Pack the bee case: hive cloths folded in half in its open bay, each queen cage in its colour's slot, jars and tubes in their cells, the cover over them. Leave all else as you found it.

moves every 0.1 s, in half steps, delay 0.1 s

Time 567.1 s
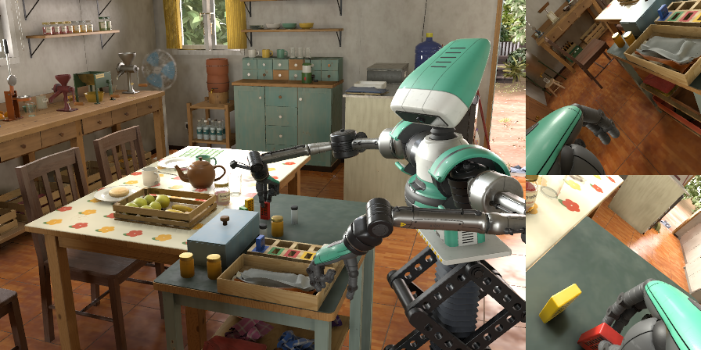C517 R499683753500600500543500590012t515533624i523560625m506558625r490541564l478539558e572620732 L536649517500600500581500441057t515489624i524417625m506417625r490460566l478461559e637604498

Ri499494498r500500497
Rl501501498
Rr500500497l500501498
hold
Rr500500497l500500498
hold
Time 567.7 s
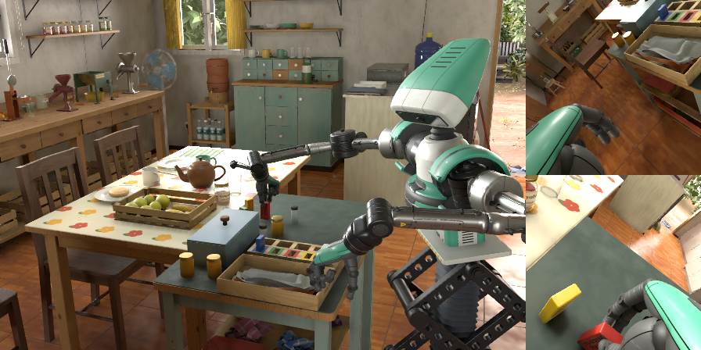C517 R499683753500600500543500590011t515533624i523560625m506558626r490540559l479540554e572620732 L536649517500600500581500441057t515489624i524417625m506417625r490460566l478461559e637604498

Rr500501497l500501498
R500492500
R500484500
R500474500t500512496m500492496r499501499l500501499
R500468500
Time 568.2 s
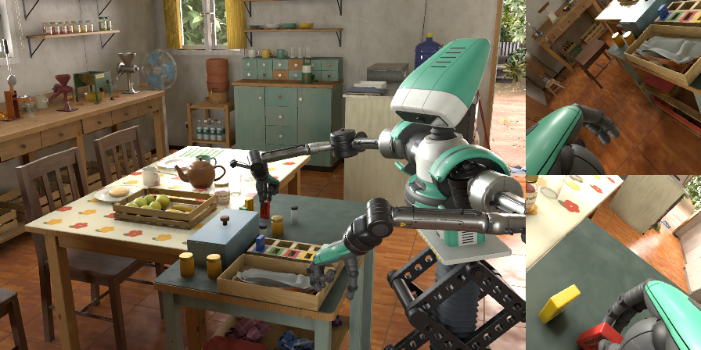C517 R499681753500600500543500590011t516533624i523560625m506558626r491541557l478541552e572619732 L536649517500600500581500441057t515489624i524417625m506417625r490460566l478461559e637604498

R502458499500496500500e507478510
R504448498500490500500
R505434493500486500500
R506428486500482500500
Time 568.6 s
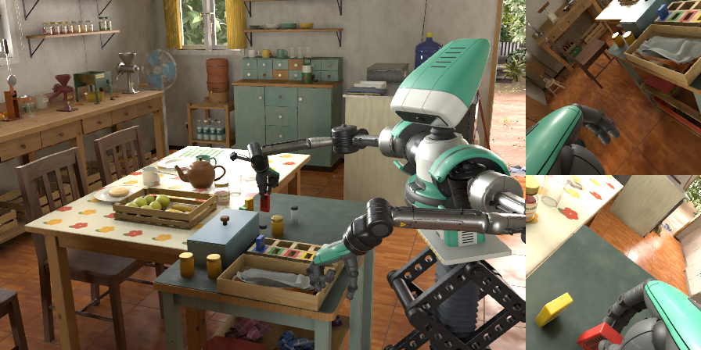C517 R499672753500600500539500592011t515532624i523560625m506558625r490542556l478542551e574615735 L536649517500600500581500441057t515489624i524417625m506417625r490460566l478461559e637604498

R508440480500478500500
R511462477502474499500
R510480471500470500500
R510488462499468498500
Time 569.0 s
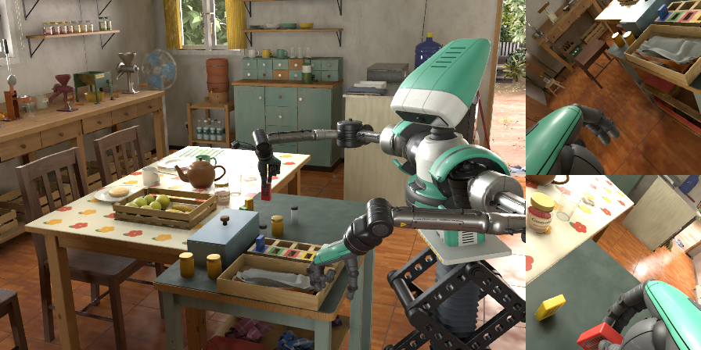C517 R501661748500600501523499597011t515532624i523560625m506558625r490542556l478542551e579612740 L536649517500600500581500441057t515489624i524417625m506417625r490460566l478461559e637604498

R510492453499466498500
R509494445500464500500
R509494436500464500500e513492509
R511494430500464500500
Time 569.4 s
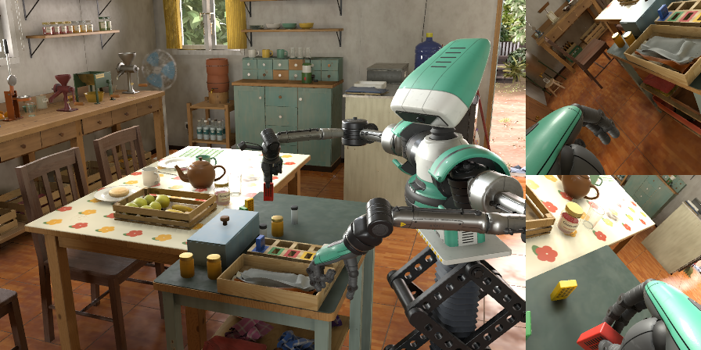C517 R502660738500600501498499600011t515532624i523560625m506558625r490542556l478542551e583611742 L536649517500600500581500441057t515489624i524417625m506417625r490460566l478461559e637603498

R510494424500464500500
R510496420500464500500
R511496417499464498500
R513498416499464498500
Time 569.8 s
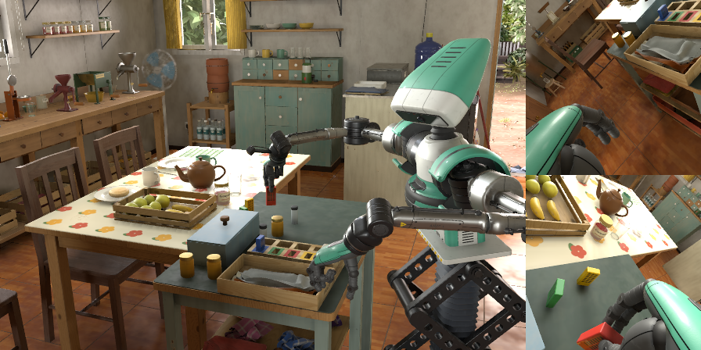C517 R504659722500600501473499596011t515532624i523560625m506558625r490542556l478542551e584611743 L536649517500600500581500441057t515489624i524417625m506417625r490460566l478461559e637603498

R513498416498464501500
R514500413498464501500e490498494
R516500410499466498500e484494490
R517500403499466498500e477496484
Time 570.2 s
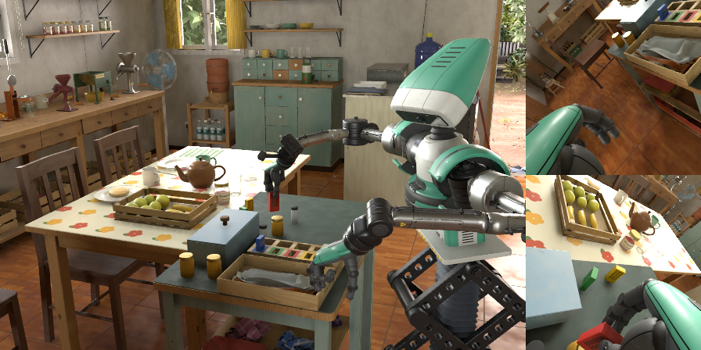C517 R507659704500600500449499586011t515532624i523560625m506558625r490542556l478542551e581611741 L536648517500600500581500441057t515489624i524417625m506417625r490460566l478461559e637603498

R518502396500466500500e469502477
R521504392500466500500e464504471
R523506391500468500500e458504465
R522504394500468500500e460504464
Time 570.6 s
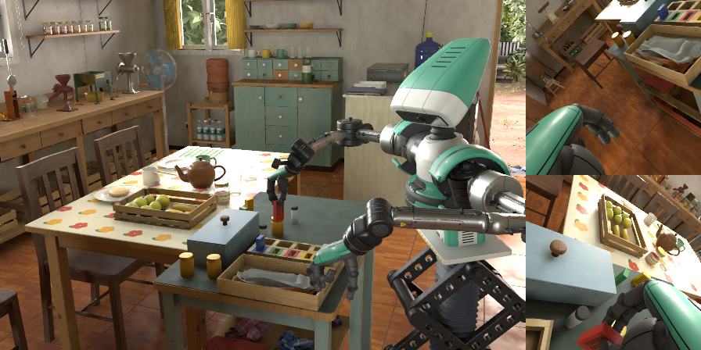C517 R511659683500600501430499571011t515532624i523560625m506558625r490542556l478542551e574611735 L536649517500600500581500441057t515489624i524417625m506417625r490460566l478461559e637604498

R520504399499468498500e462504463
R520504408497468499500t499512496i500496498m499492496r500501499e467504465
R518508422498472501500e474504470
R516508437498476501500
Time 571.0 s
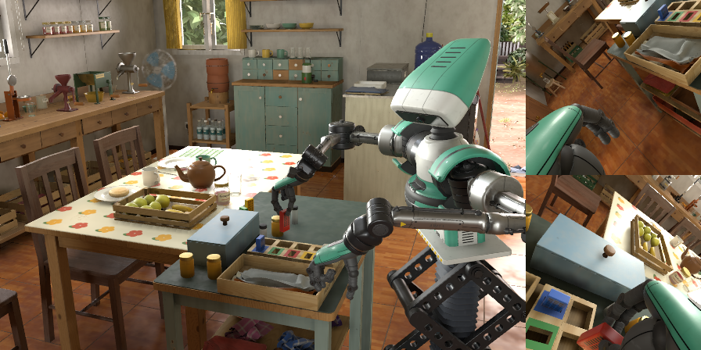C517 R515660662500600500416500554011t515532624i523559625m506558625r490542556l478542551e567612728 L536649517500600500581500441057t515489624i524417625m506417625r490460566l478461559e637604498

R512510447500482500500
R513516454500488500500
R510518462500494500500
R508520467500496500500
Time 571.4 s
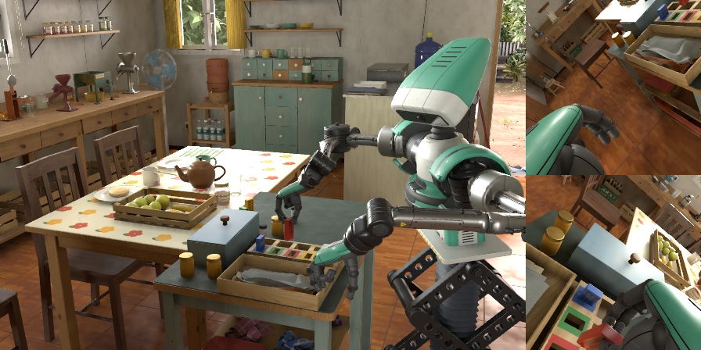C517 R518663651500600500410499544011t515532624i524559624m506558625r490543556l478542551e563614722 L536649517500600500581500441057t515489624i524417625m506417625r490460566l478461559e637603498

R509522473498496501500
R507520479498496501500
R505512487500496500500
hold
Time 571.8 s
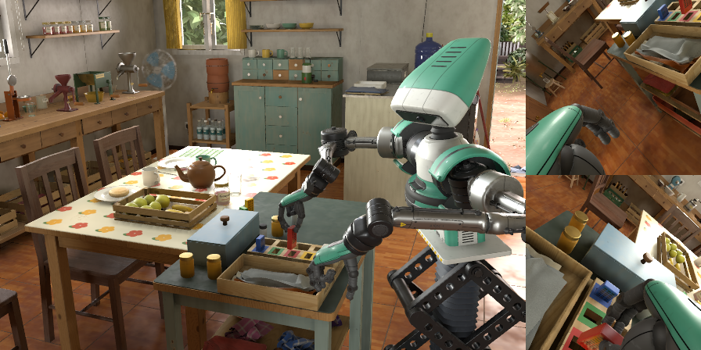C517 R519667646499600500409499541011t515532624i524559624m506558625r490543556l478542551e561616719 L536649517500600500581500441057t515489624i524417625m506417625r490460566l478461559e637603498

R500500500
hold
hold
hold
R500504500502496499500
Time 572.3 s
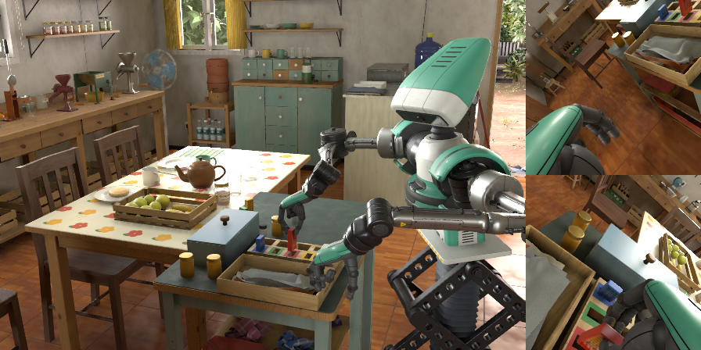C517 R519668646500600500409500541011t515532624i524559624m506558625r490543556l478542551e561616719 L536649517500600500581500441057t515489624i524417625m506417625r490460566l478461559e637603498

R500510500504492498500
R500514500506488499500
R500514500504486500500
R500512500
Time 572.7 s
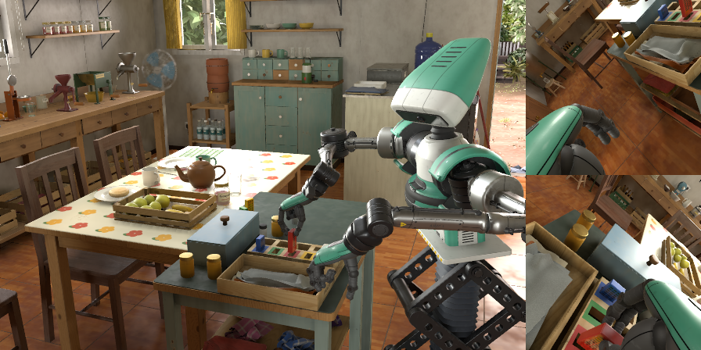C517 R519670646500600503406499535011t515532624i524559624m506558625r490543556l478542551e561617720 L536649517500600500581500441057t515489624i524417625m506417625r490460566l478461559e637603498

R500512500502496499500e498496501
R500512500
R500512500
R500508500
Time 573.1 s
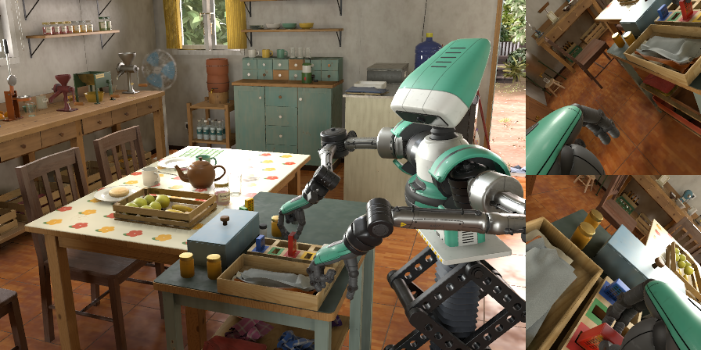C517 R519672646501600504405499532011t515532624i524559624m506558625r490543556l478542551e561617720 L536649517500600500581500441057t515489624i524417625m506417625r490460566l478461559e637604498

R500508500
hold
R500502500
hold
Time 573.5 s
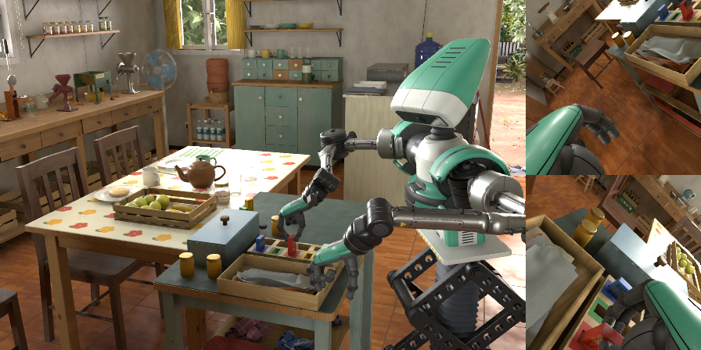C517 R519674646501600504405499532011t515532624i524559624m506558625r490543556l478542551e561617719 L536649517500600500581500441057t515489624i524417625m506417625r490460566l478461559e637604498

hold
R501508502
R501516502
R500522500
R500522500
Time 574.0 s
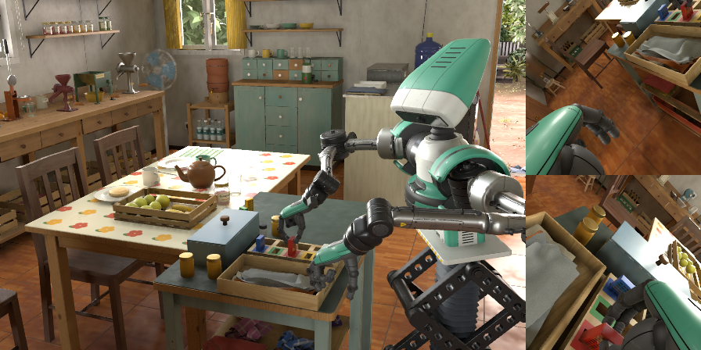C517 R519677646501600504405499532011t515532624i524559624m506558625r490543556l478542551e561619719 L536649517500600500581500441057t515489624i524417625m506417625r490460566l478461559e637604498

R500522500
R500520500
R502516499
hold
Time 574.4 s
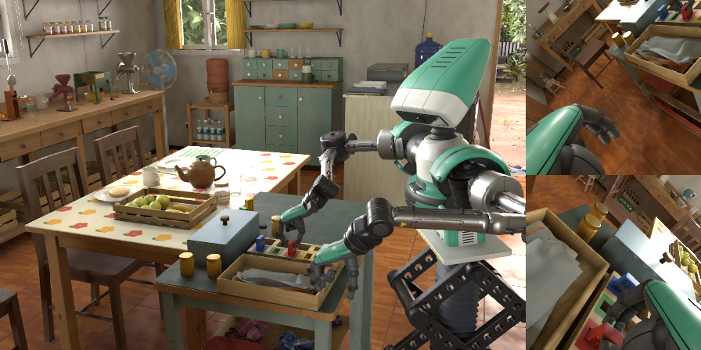C517 R519680646500600504405499532011t514532624i524559624m506557624r490543556l478542551e561620719 L536648517500600500581501441057t515489624i524417625m506417625r490460566l478461559e637604498

hold
hold
R501504502
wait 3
Rt501509498i499498500m500494497
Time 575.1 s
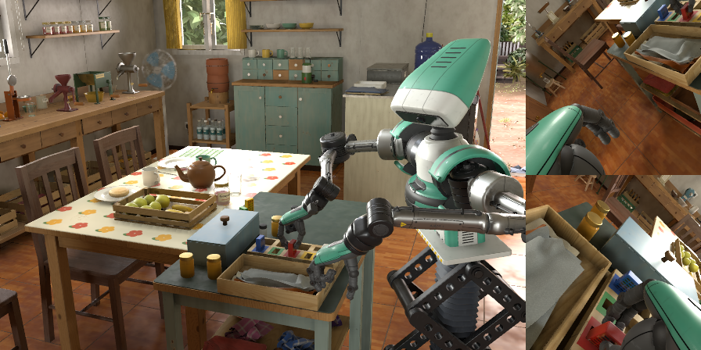C517 R519680646500600504405499532011t514532624i524559624m506557624r490543556l478542551e561620719 L536649517500600500581501441057t515489624i524417625m506417625r490460566l478461559e637604498

Rt500503499i500499500m500498499
Rt500499500i500501500m500501500
Rt500499500m500501500
Rt500499500i500502500m500502500
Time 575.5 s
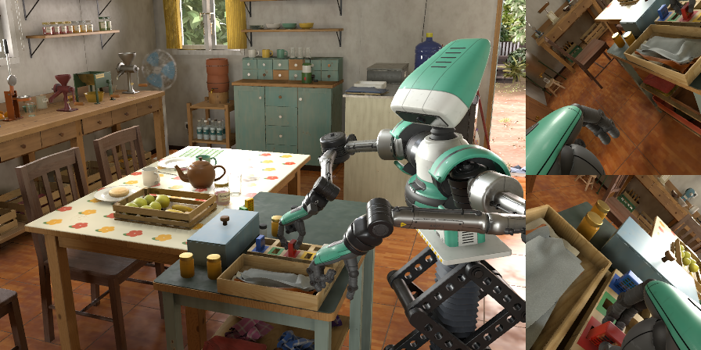C517 R519681646501600504405499532014t514530624i524560625m506559625r490543556l478542551e561620719 L536649517500600500581500441057t515489624i524417625m506417625r490460566l478461559e637604498

Rm500501500
Rt500498500i500502500m500502500
Rt500496500i500502500m500503500
Rt500497500i500502500m500504500r500500501l500500501
Ri500503500m500506500r500499504l500498503
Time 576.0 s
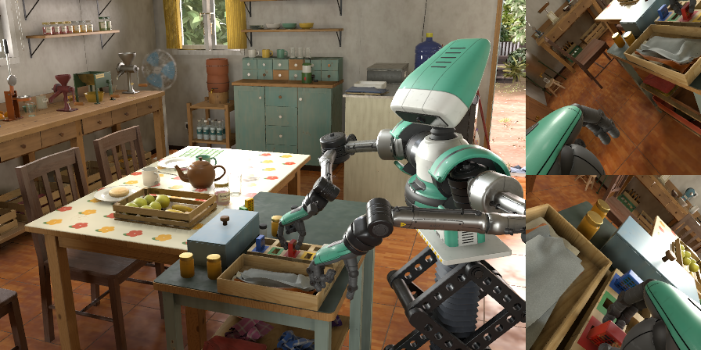C517 R519681646501600504405499532020t514527624i524563625m506561624r490543556l478542551e561621719 L536649517500600500581500441057t515489624i524417625m506417625r490460566l478461559e637604498

Rt501500500i500503500l501497504
Ri500503501m500503501r500498507l500499504
Rt501497500i500504501m500504501r500500504l500500502
Ri500504500r500500504l500500502
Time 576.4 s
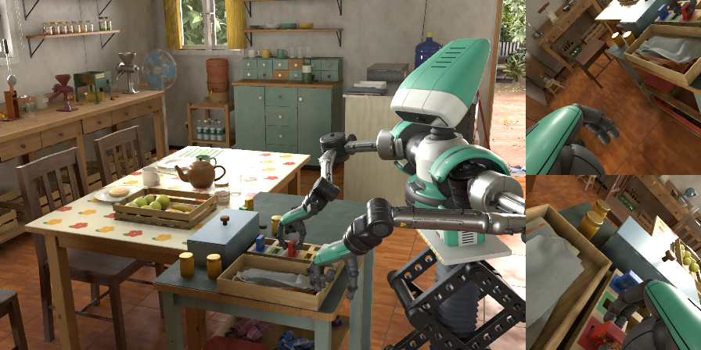C517 R519681646501600504405499532025t515527624i524567625m506567625r490541562l478540555e561621719 L536649517500600500581500441057t515489624i524417625m506417625r490460566l478461559e637604498

Ri500503500r500500502
Rr500499503l500500502
Rr500500502
Rr500500501l501500502
hold
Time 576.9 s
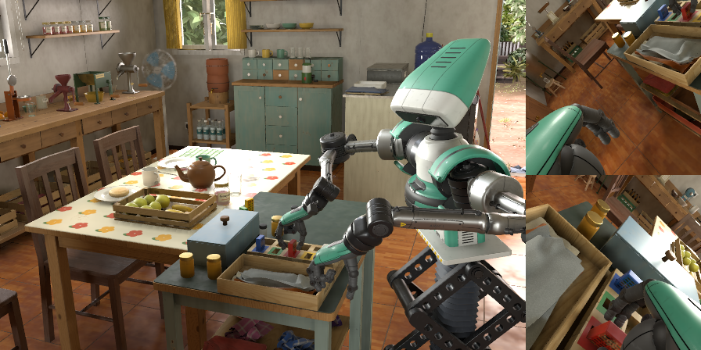C517 R519681646501600504405499532031t515524624i524570625m506570626r490541566l479540559e561621719 L536649517500600500581500441057t515489624i524417625m506417625r490460566l478461559e637604498

hold
R500486500m500501500l500499501
R500472500t500499500i500501500
R500462500
R502456504t500498500m500501500
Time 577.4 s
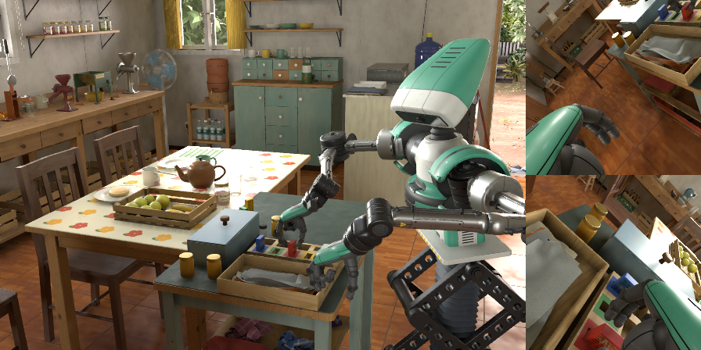C517 R519676646500600504405499532032t515523624i524571625m506570626r490541566l478539560e561619719 L536649517500600500581500441057t515489624i524417625m506417625r490460566l478461559e637604498

R499444521498504501500i500501500e510472520
R495436540494510501500m500501500e521468534
R490442562494512501500e534474548
R487458575496512500500e542482555
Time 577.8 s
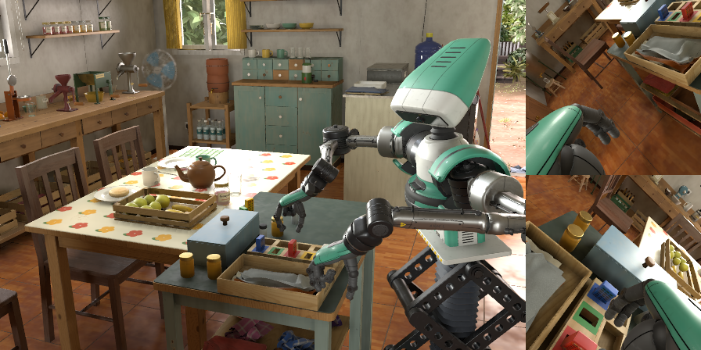C517 R518664653500600501407499537035t515522624i524572625m506571626r490541566l478539560e566614726 L536649517500600500581501441057t515489624i524417625m506417625r490460566l478461559e637603498

R484474581497512499500e546486553
R480484583498512501500i500501500m500501500e545490547
R477490586500512500500
R476492592502514499500
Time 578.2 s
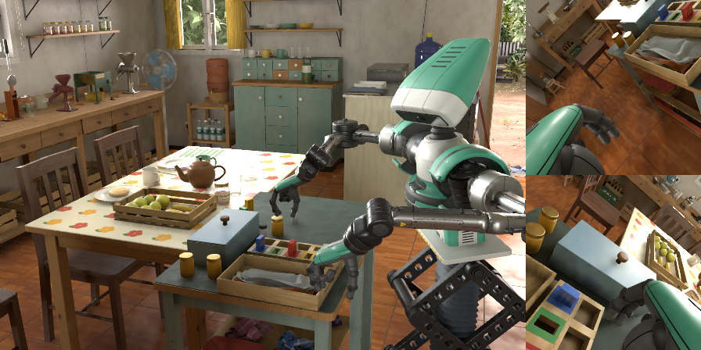C517 R514661670500600500410500545035t515522624i524572625m506572626r490541566l478539560e575611736 L536649517500600500581500441057t515489624i524417625m506417625r490460566l478461559e637604498

R471490596500514500500
R471492601500514500500t500499501
R470494603500512500500
R467496602500512500500t500499500e541492525
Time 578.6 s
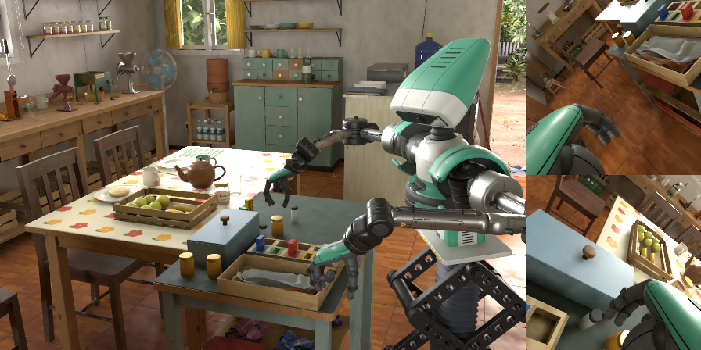C517 R508659691500600500415500553036t515521625i524573625m506572626r490541566l478539560e585611744 L536648517500600500581501441057t515489624i524417625m506417625r490460566l478461559e637604498

R467498602501514502500e536492520
R467498601501514502500
R467498601500514500500
R466498599500512500500
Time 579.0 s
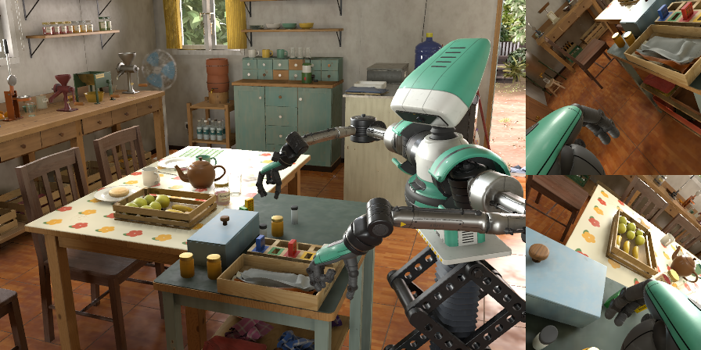C517 R501659712500600500421500561037t515521624i524573625m506572626r490541566l478539560e592610747 L536649517500600500581501441057t515489624i524417625m506417625r490460566l478461559e637603498

R464500600501512502500
R462504601503510501500
R460506601500510500500
R459508600500510500500
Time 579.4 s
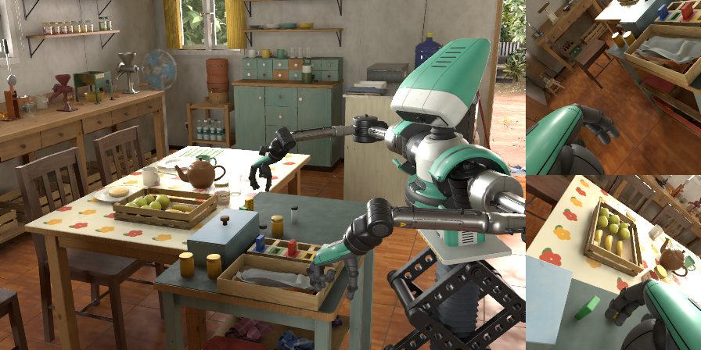C517 R494659733500600500425501567037t515521624i524573625m506573626r490541566l478539560e593611747 L536649517500600500581501441057t515489624i524417625m506417625r490460566l478461559e637603498

R463510593501510502500e486498494
R466512585501510502500e480496492
R470514575501510502500
R473516564501508502500
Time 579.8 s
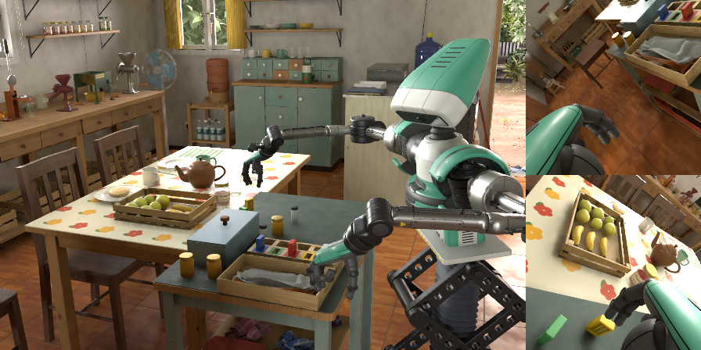C517 R487662751500600499430501572037t515521624i524573625m506573626r490541566l478539560e589611746 L536649517500600500581500441057t515489624i524417625m506417625r490460566l478461559e637604498

R480518550501506502500
R486526540503506501500
R488534530
R491534522500502500500
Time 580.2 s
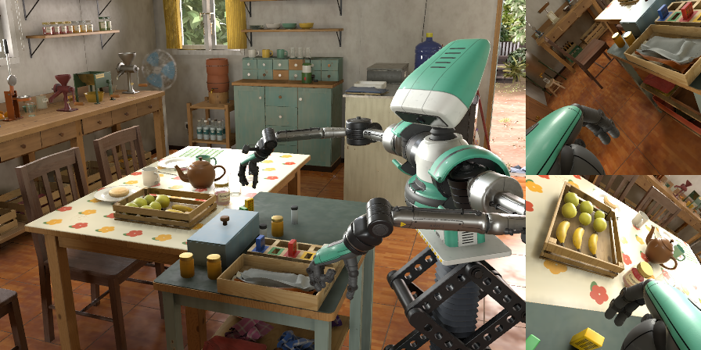C517 R483667760500600500433500574037t515521624i524573625m506573626r490541566l478539560e586612744 L536648517500600500581501441057t515489624i524417625m506417625r490460566l478461559e637604498

R495524513500502500500
hold
hold
hold
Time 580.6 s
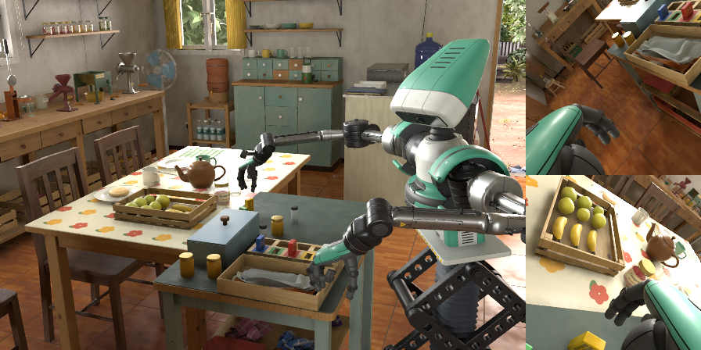C517 R483670762500600500434500575037t515521624i524573625m506573626r490541566l478539560e585613743 L536649517500600500581500441057t515489624i524417625m506417625r490460566l478461559e637604498

R503514501
R502532504t500501500i500499500m500499500
R502544504500502500500
R501544502t500502500i500498500
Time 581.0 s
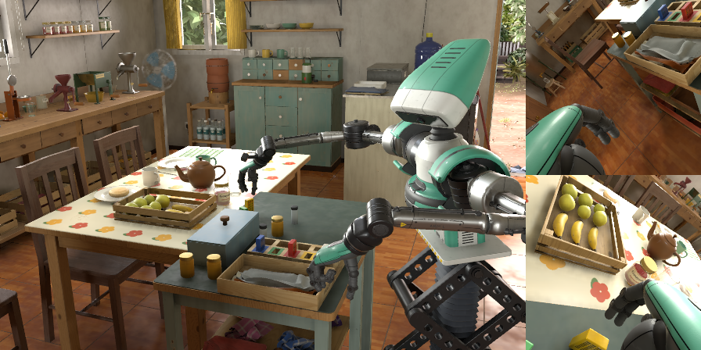C517 R483676763500600500434500575036t515521624i524572625m506572626r490541566l478539560e584615743 L536649517500600500581500441057t515489624i524417625m506417625r490460566l478461559e637604498

R500544500t500504499m500497499
R500538500t500501500m500499500
R502524499
hold
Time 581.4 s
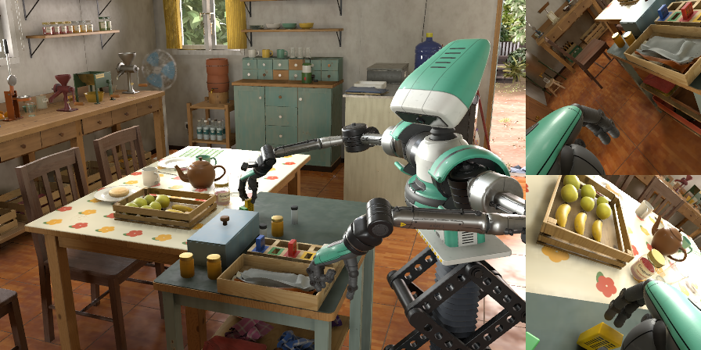C517 R483683763500600500435500576032t515523624i524571625m506570625r490541566l478539560e584617742 L536649517500600500581500441057t515489624i524417625m506417625r490460566l478461559e637604498

hold
R500498500
Rt500502500i500497500m500497500
Rt500504500i500495500m500495500
Rt500504500i500495500m500494500
Rt500504500i500495500m500494500
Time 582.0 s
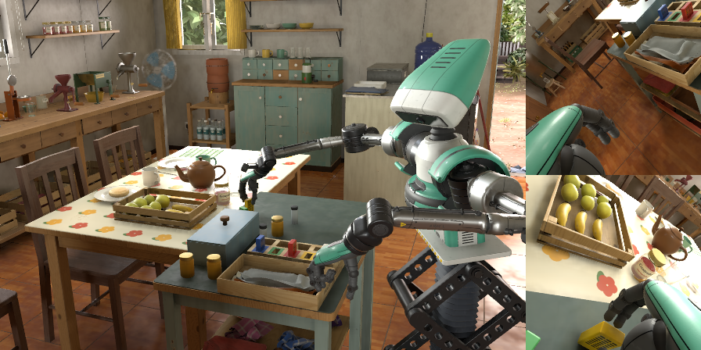C517 R483683763500600500435500576027t515525624i524567625m506567626r490541566l478539560e584617742 L536649517500600500581500441057t515489624i524417625m506417625r490460566l478461559e637604498

Rt500504500i500495500m500494500
Rt500504500i500495500m500494500
Rt500504500i500495500m500494500
Rt500504500i500495500m500494500
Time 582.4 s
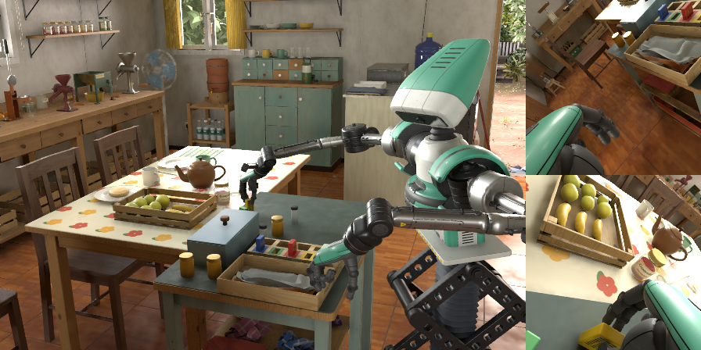C517 R483683763500600500434500576016t515529624i524561626m506560626r490541566l478539560e584617742 L536649517500600500581500441057t515489624i524417625m506417625r490460566l478461559e637604498

Rt500501500i500494500m500499499
Rt500499500i500496500
Rt500506498i499498499m500497498
Rt501512497i499497498m500494498r500500497l501501498
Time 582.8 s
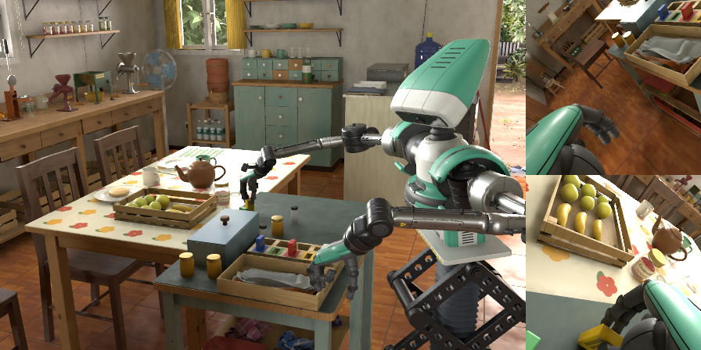C517 R483683763500600500434500576014t515528625i524557626m506558625r490541566l478539560e584617742 L536649517500600500581500441057t515489624i524417625m506417625r490460566l478461559e637604498

Rt502516496i499496498m500493498
Rr500500497l501501497
Rt501513496i499494498m500493497r500500497
Rm499492497l500500498
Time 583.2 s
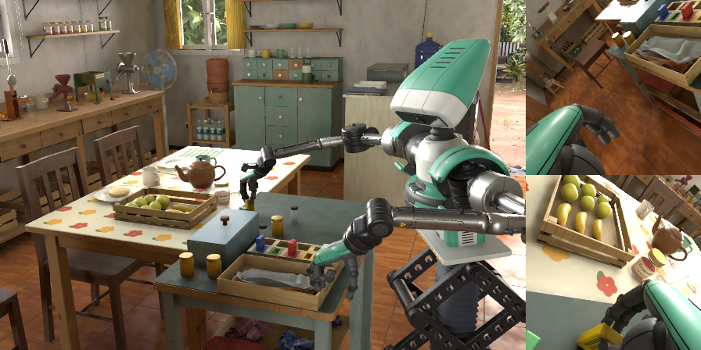C517 R483683763500600500434500576011t515532624i524558626m507558626r490541562l479540557e584617742 L536649517500600500581500441057t515489624i524417625m506417625r490460566l478461559e637604498

Rr500500497l500500498
hold
Rr500501497l500501498
R500498500
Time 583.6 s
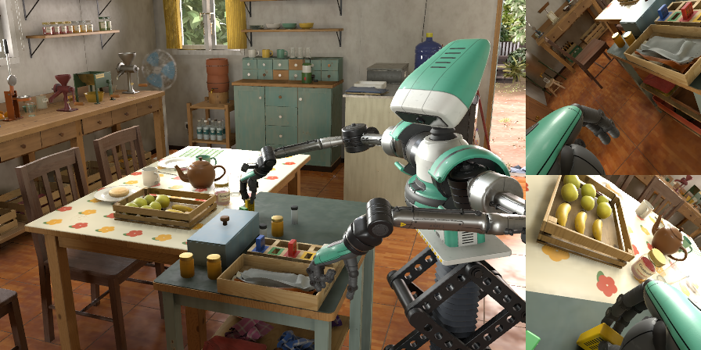C517 R483683763500600500434500576011t515531624i524558626m506557626r490541559l479540554e584617742 L536649517500600500581500441057t515489624i524417625m506417625r490460566l478461559e637604498

R500492500r500501497l500501498
R500484500
R500474500r500501498l500501498
R500468500
